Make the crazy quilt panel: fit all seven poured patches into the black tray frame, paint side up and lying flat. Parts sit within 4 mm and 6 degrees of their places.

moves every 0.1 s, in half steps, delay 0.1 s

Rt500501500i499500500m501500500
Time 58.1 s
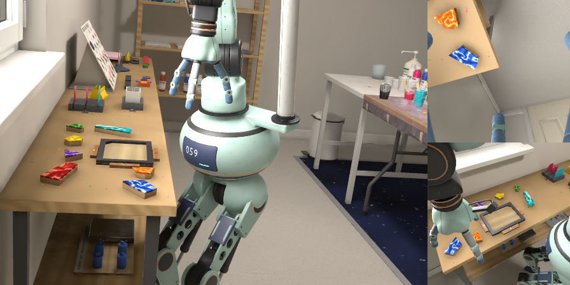C516 R495563574499600501576501435142t500418647i571541647m429541647e499464652

R492506516500502500500t500512500i490494500m510494500
R477518541500506500500
R459528568500510500500t500511500i491495500m509495500
R450536586500512500500t500507499i491495499m509495499
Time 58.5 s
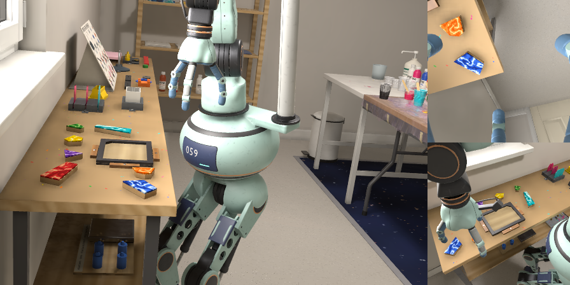C516 R491566580499600501574501433126t500429647i562535647m438535647e499463655

R443542597500514500500t500506500i491495500m509495500
R442542601500514500500t500505500i491495500m509495500
R442544603499514502500t500506500i490494500m510494500
R440544602501514502500t500507500i490494500m510494500
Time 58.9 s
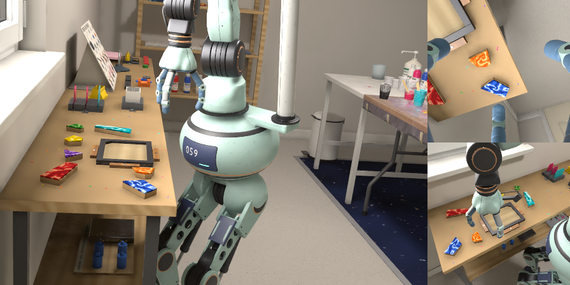C516 R479575602500600500567500426107t500436647i552530647m448530647e499460666

R440542602502514501500t500508500i490494500m510494500
R440542600501514502500t500508500i490494500m510494500
R440544602501516502500t500508500i490494500m510494500
R440544602501514502500t500508500i491495500m509495500
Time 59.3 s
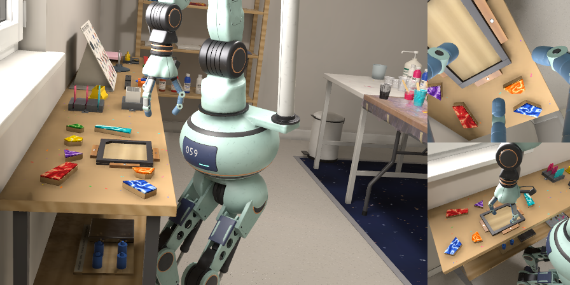C516 R466585624500600499558499419082t500445647i540523647m460523647e501459672

R439544604501514502500t500508500i495497500m505497500
R439544606504514501500t500511500i497498500m503498500
R439542604504514501500t500501500i498499500m502499500
R437540605503516503500t500508499i487493497m513493497
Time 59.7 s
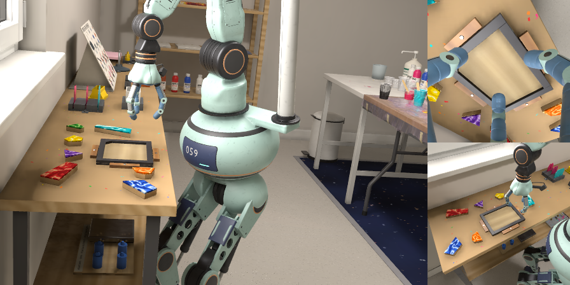C516 R453594647501600499549499413065t500456647i534519647m466519647e498460670

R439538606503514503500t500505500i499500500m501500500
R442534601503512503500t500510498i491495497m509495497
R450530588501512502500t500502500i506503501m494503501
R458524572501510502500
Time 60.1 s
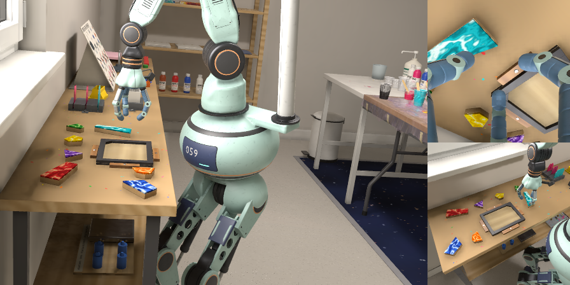C516 R441602668501600499540499408050t500463646i527516645m473516645e484463668

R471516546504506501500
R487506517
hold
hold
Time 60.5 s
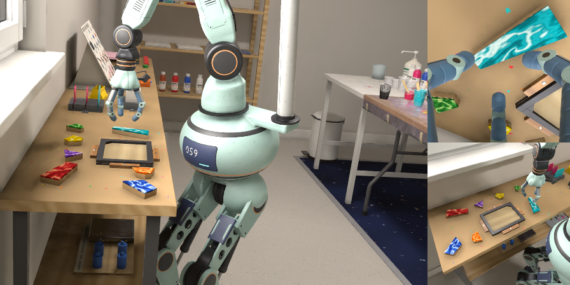C516 R436605676500600500536500407059t500462646i533519647m467519647e476465670

hold
B499501500
B495506500
B489514500
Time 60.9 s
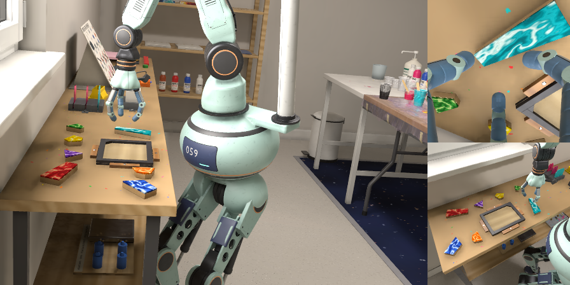C516 R436605676500600500536500407060t500462646i533519647m467519647e476465670

R504500501 B483522500
B480525500
B481524500
B486517500
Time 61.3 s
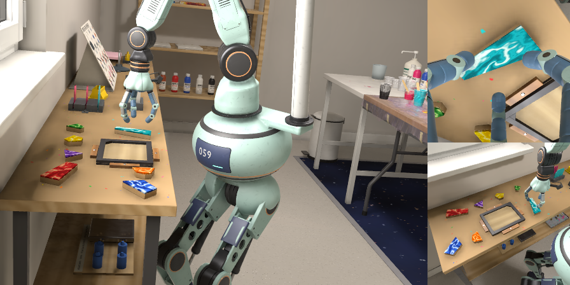C516 R449605676500600500537500407060t500462646i533519647m467519647e487465670

B493508500
hold
hold
hold
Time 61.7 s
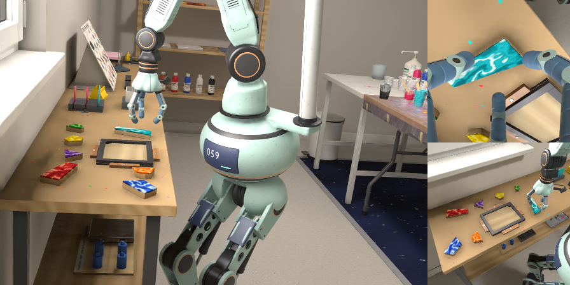C516 R453605676500600500536500407060t500462646i533519647m467519647e493465670

hold
hold
hold
R502526501
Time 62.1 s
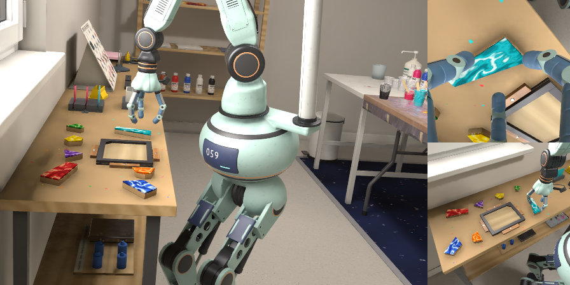C516 R453605676500600500536500407060t500462646i533519647m467519647e493465670

R504548499
R502548499
R502536499500502500500
R502520501
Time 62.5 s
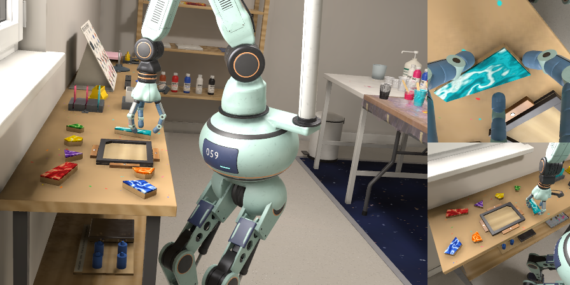C516 R453614676500600500536500407060t500462646i533519647m467519647e484469669

R500506500500500500500
R500500500
hold
Rt500505500i495497500m505497500
Rt500504500i498499500m502499500
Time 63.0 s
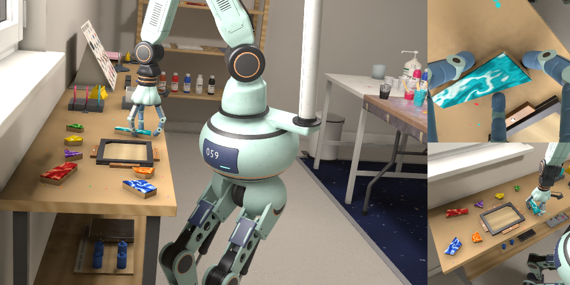C516 R454615676501600500536500407060t500462646i533519647m467519647e482471669

Ri495497499m505497499
Rt500504500i496498500m504498500
Rt500504500i496498500m504498500
Rt500504500i496498500m504498500
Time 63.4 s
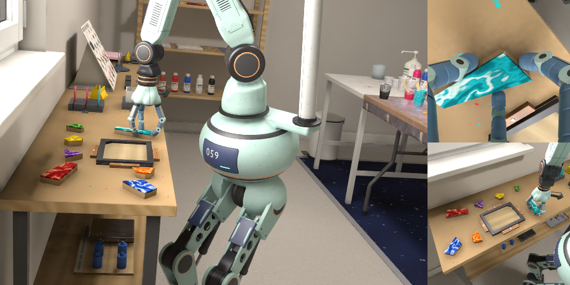C516 R454615676501600500536500407050t500466646i529516646m471516646e482471669

Rt500504500i496498500m504498500
Rt500499500i499500500m501500500
Rt500503499i496498498m505497498
Ri495497498
R500498500t500504499
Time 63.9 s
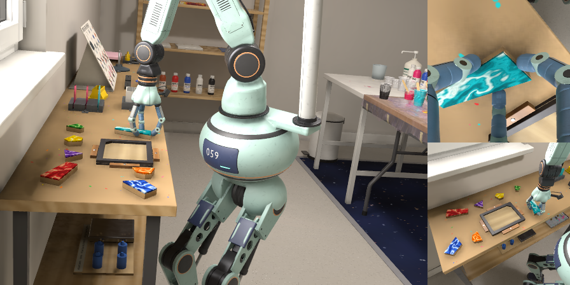C516 R454615676501600500536500407045t500469646i526515647m474516647e482471669

R500488500t500504499i496498499m504497499
R500476500
R500464500
R500458500
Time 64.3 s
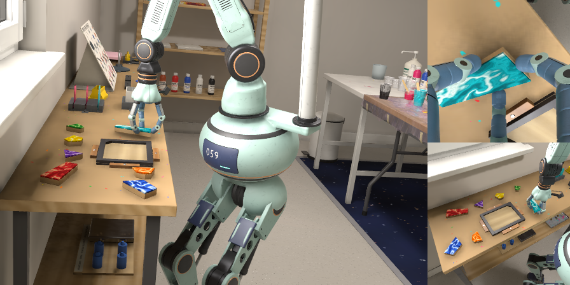C516 R454612676501600500536500407044t500470646i526515646m474515646e485469669

R500472500
R500490500
hold
hold
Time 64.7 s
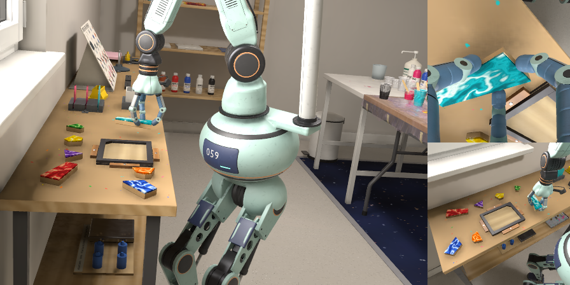C516 R454607676501600500536500407044t500470646i525515646m474515646e491466669

hold
hold
R500480477500524500500
R503462451500550500500
R505470419500566500500
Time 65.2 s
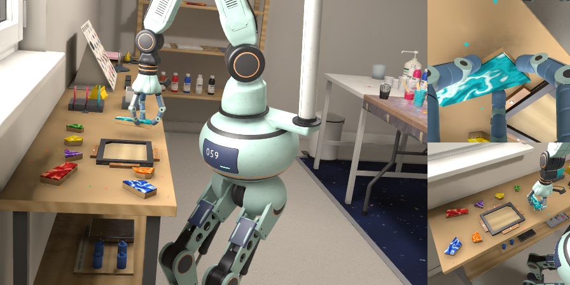C516 R453605674501600500529500404044t500470646i525515646m474515646e493465669

R505490394500576500500
R505500381500578500500
R505502379498578499500
R505502381498578499500
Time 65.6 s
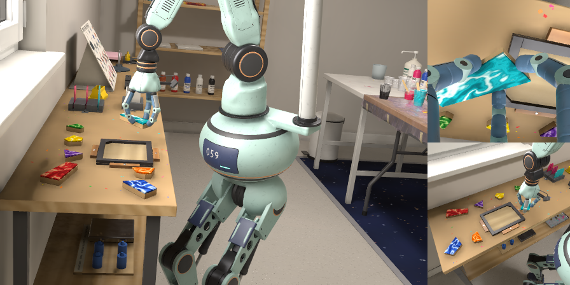C516 R454601653500600502475502403044t500470646i525515646m474515646e498464664

R505504388498576499500
R506514400498568499500
R506526423498556501500
R505536456498534501500i497497500m504496499
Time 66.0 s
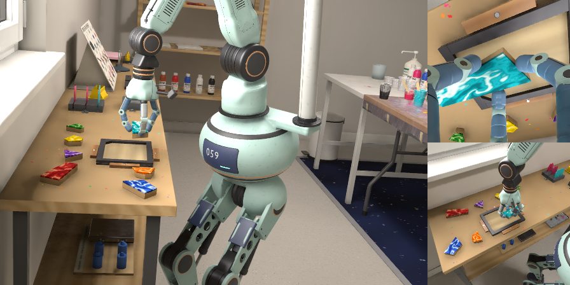C516 R455603629500600503428502431044t500470646i525515646m474515646e495468655

R504538486498514499500
R502524499
hold
hold
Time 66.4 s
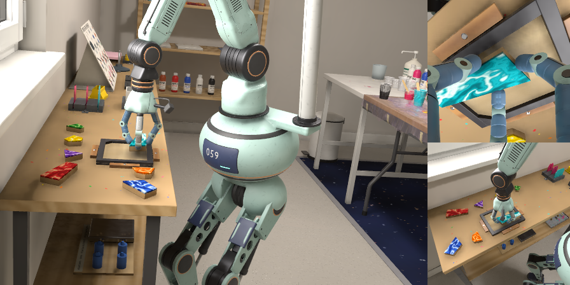C516 R456609623500600502418501443044t500470646i526514647m474515647e491472649

hold
R497508503500502500500
R497516503
R498518501
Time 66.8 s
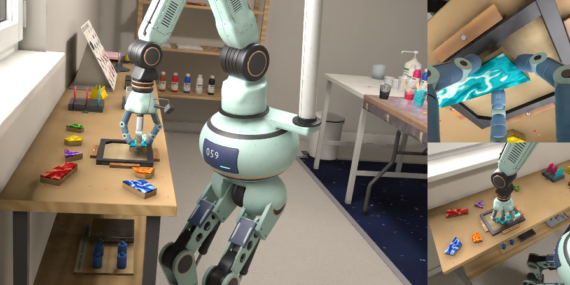C516 R456610624500600502417501444044t500470646i526514647m474515647e490472649

R499516502
R503510505
R505506505
R503502503498500501500
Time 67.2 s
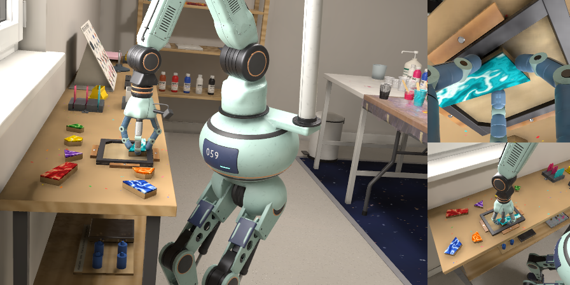C516 R456613624500600502417501444044t500470646i526514647m474515647e488474647

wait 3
Rt500502499i499499499m502498499
Rt500501500i499500500m501500500
Rt500498500i502501500m498501500
Rt500496500i503502500m497502500
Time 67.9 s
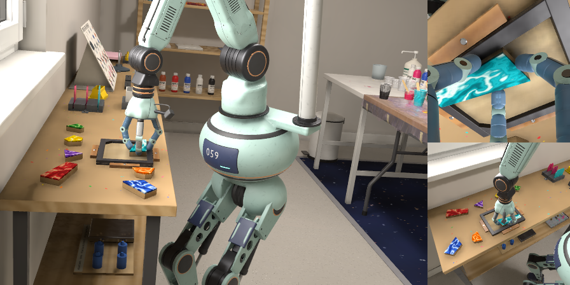C516 R457614625500600501417500444045t500469646i526514647m473515647e489473648

hold
Rm498501500
Ri502501500
hold
Ri501501500
hold
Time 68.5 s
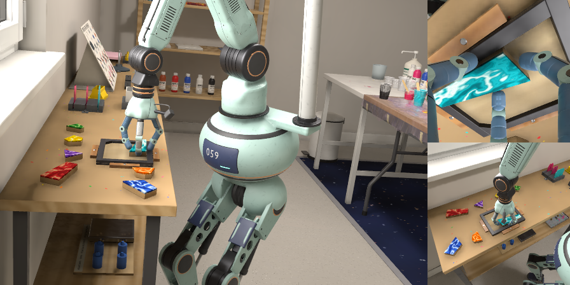C516 R457614625500600501417500444052t500465646i530517647m470517647e489473648

hold
R498472499500502500500t500488501i510506500m490506500
R494446492500508500500i511507500m489507500
R472446466500522500500t500489500i510506500
R447462436500534500500
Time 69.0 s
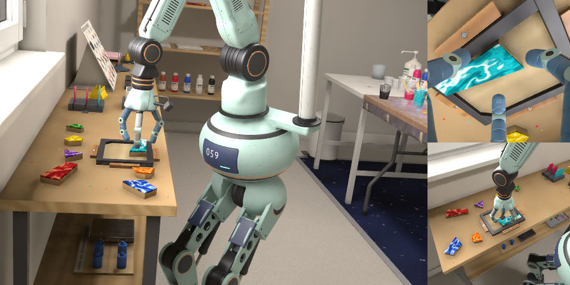C516 R455606623499600501414500448071t500455647i538522647m463522647e492471651

R431480418501538498500
R427494410498540499500
R427500410498542499500
R425500410498542499500
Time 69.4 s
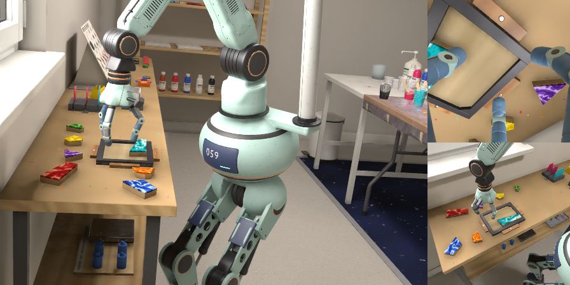C516 R440602605500600501403500476078t500453647i541523647m460524647e487476645

R425502410498542501500
R425504410498542501500
R429508415498540501500
R434510422498536501500
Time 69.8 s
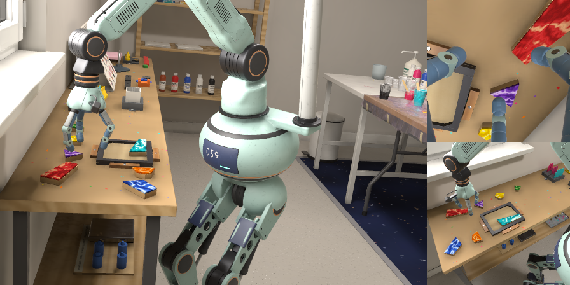C516 R424603585501600501400500508078t500453647i541523647m460524647e477489634

R445510434499530502500
R458510449499522502500
R477506471498512501500
hold
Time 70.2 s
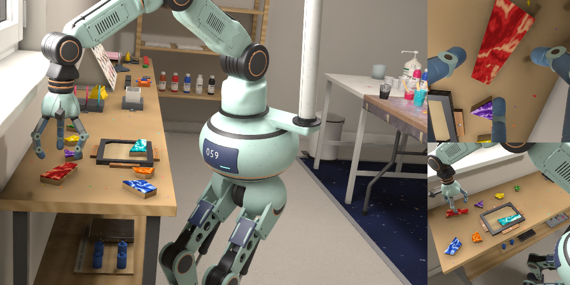C516 R413605572500600501404500528078t500453647i541524647m460524647e470503626

hold
hold
R499526498
R501550496
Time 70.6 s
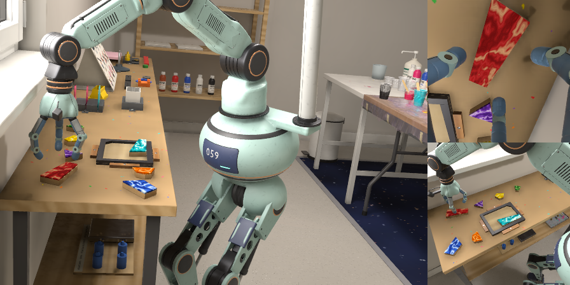C516 R412605572500600500404500529078t500453647i541524647m460524647e469504626

R501550496
R501538496
R501520498
hold
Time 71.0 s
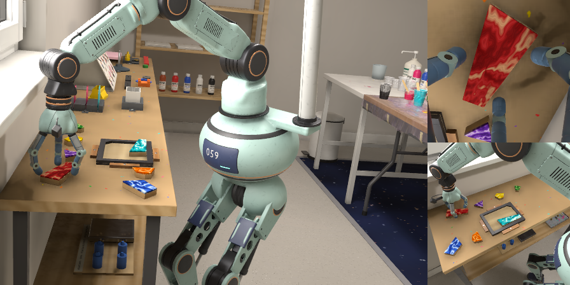C516 R413615571500600500404500529078t500453647i541524647m460524647e467510624

hold
Rt500506500i495497500m505497500
Rt500512500i490494500m510494500
Rt500512500i490494500m510494500
Rt500512500i489494500m511494500
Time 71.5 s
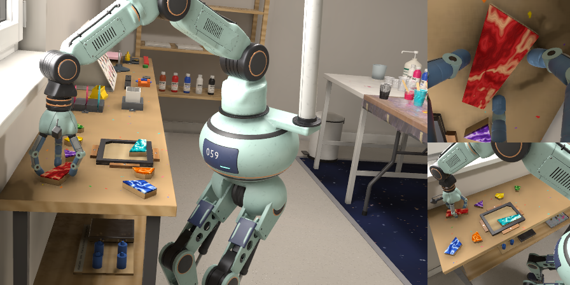C516 R413615571500600500404500529064t500460647i535520647m465520647e467510623

Rt500503499i496498499m504497499
Rt500503499i497497499m503497499
hold
R500490500502500501500t500507499i497496499m503496499
R500476500
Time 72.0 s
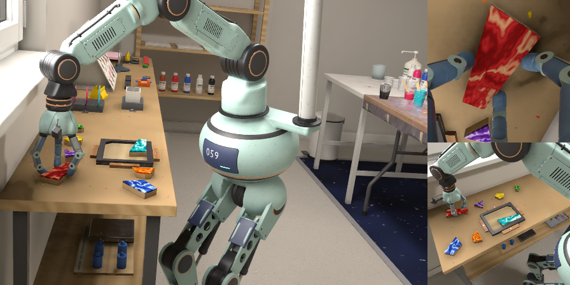C516 R413615571500600500404500529055t500463647i530518647m471518647e467510623

R500462500
R501458502
R500470500t500505499i498495499m502496499
R500490500
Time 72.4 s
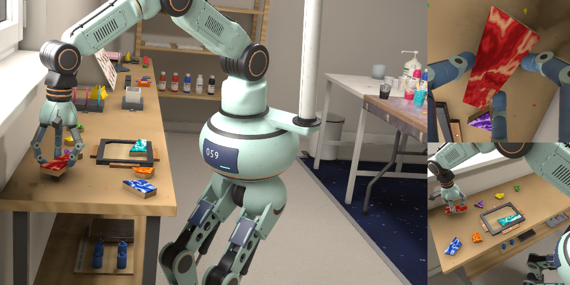C516 R413608571499600501404499529054t500464647i529518647m471518647e469506625

hold
Ri496497499m504497499
R501496502500494500500
R513480514500464500500
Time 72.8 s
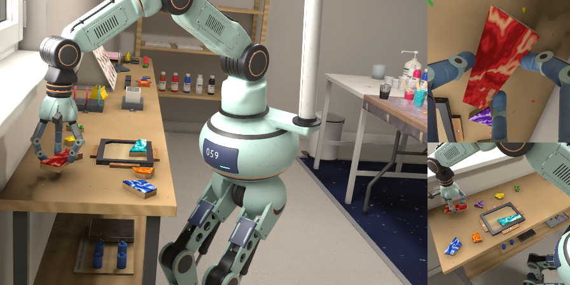C516 R413607571499600501404499528054t500463647i529518647m471518646e469506625

R528466528500434500500
R546472545502418499500i498496499m501496499
R555490556502414499500
R558498561502412499500
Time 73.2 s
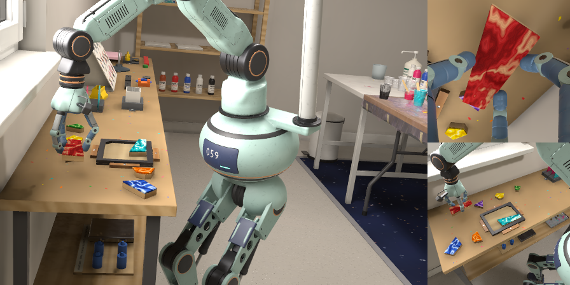C516 R420602579499600501402500478053t500463647i528518646m472518646e473496629

R560500561502412499500
R562500562503412497500
R560500561503412497500
R558500561503412497500
